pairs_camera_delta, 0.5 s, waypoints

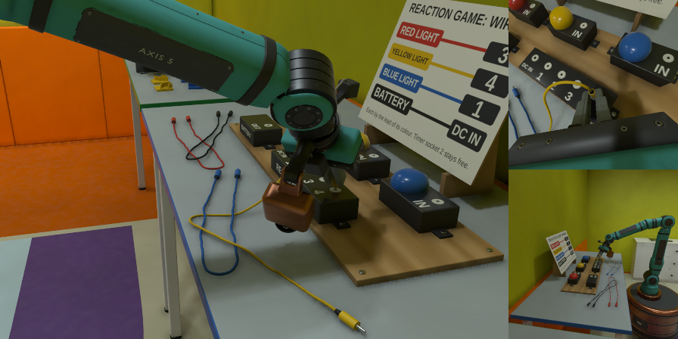R 132 11 847, 31 51 80, 86 20 -46, 10. Camera 418, 1 -92 -39

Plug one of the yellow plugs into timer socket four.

position x=+0 y=+12 z=+5 rotation rx=-0.1 ry=+0.1 rz=+0.0 grip=-10
